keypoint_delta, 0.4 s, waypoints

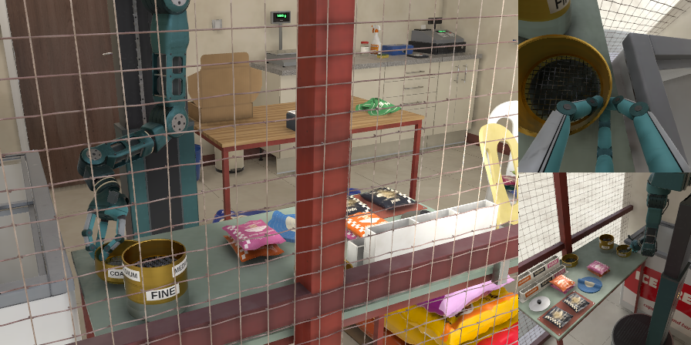R -391 586 1129, -12 77 -63, -98 0 18, 0, tips 0 -11 153, 5 3 150, -6 4 152. Camera 1449, 0 32 95, 100 1 0

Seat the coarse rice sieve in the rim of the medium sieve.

R500408500520500496480500503t500524485i477487481m526485479
